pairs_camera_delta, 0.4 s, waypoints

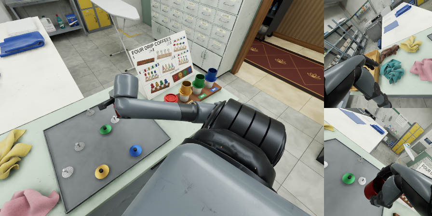R -185 -1 637, -1 64 77, -56 -64 52, 46, tips 16 16 123, 26 79 124, 6 78 125, -14 42 56. L -586 349 94, 1 64 77, 89 35 -30, 96, tips 17 13 122, 29 -106 123, 6 -107 125, -18 -107 121. Base. Head -52 50. Camera 659, 0 -64 -77

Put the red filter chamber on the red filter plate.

R: position x=+90 y=-45 z=+24 rotation rx=-0.1 ry=+9.6 rz=+10.6 grip=-15 thumb thumb_x=+2 thumb_y=+13 thumb_z=-2 index index_x=-1 index_y=-7 index_z=-1 middle middle_x=+0 middle_y=-7 middle_z=-1 ring ring_x=+0 ring_y=+1 ring_z=+0 | L: position x=+0 y=+0 z=+0 | base forward=+0 left=+0 turn_left=+0.0
